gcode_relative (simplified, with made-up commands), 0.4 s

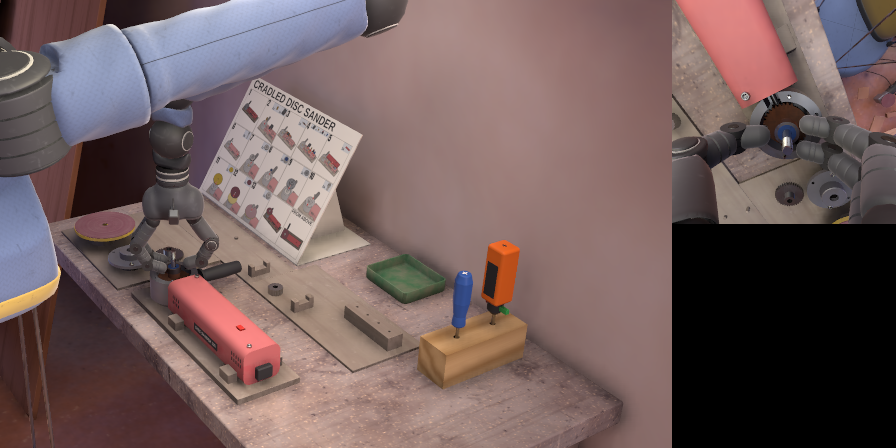R 510 21 71, 0 -1 -100, -77 64 -1, 29, tips 0 -26 159, 15 25 160, -15 25 160. Base. Camera -508 -1361 1026, 65 62 -45, 71 -71 5

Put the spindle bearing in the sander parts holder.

G91 G1 X-1.1 Y0.1 Z-4.0 A0.2 B-0.1 C0.0 S27.1
M100 (thumb) 0.0 2.9 0.7
M100 (index) 0.0 -1.9 0.7
M100 (middle) 0.0 -2.1 0.4
